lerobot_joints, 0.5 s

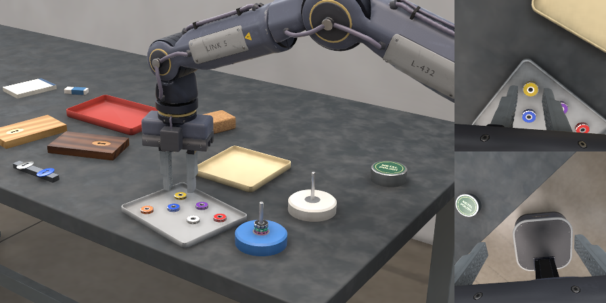R joints -49 42 -12 75 -8 76 41, 440 71 243, 0 0 -100, 0 -100 0, 110. L joints 40 54 -4 43 -12 69 -69, 498 621 31, 0 0 -100, -50 -87 0, 31. Torso joints 495. Camera -645 860 591, 88 -25 -40, -27 -96 -1
{"right_j1.pos": -48.6, "right_j2.pos": 41.7, "right_j3.pos": -12.5, "right_j4.pos": 75.3, "right_j5.pos": -7.6, "right_j6.pos": 76.4, "right_j7.pos": 40.9, "right_grip.pos": 100, "left_j1.pos": 40.3, "left_j2.pos": 54.5, "left_j3.pos": -4.0, "left_j4.pos": 43.5, "left_j5.pos": -12.2, "left_j6.pos": 68.7, "left_j7.pos": -69.1, "left_grip.pos": 28, "t1.pos": 494.6}

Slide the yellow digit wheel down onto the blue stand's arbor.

{"right_j1.pos": -48.6, "right_j2.pos": 41.7, "right_j3.pos": -12.5, "right_j4.pos": 75.4, "right_j5.pos": -7.6, "right_j6.pos": 76.4, "right_j7.pos": 40.9, "right_grip.pos": 100, "left_j1.pos": 40.6, "left_j2.pos": 55.7, "left_j3.pos": -4.0, "left_j4.pos": 43.7, "left_j5.pos": -12.2, "left_j6.pos": 67.1, "left_j7.pos": -69.0, "left_grip.pos": 28, "t1.pos": 494.6}
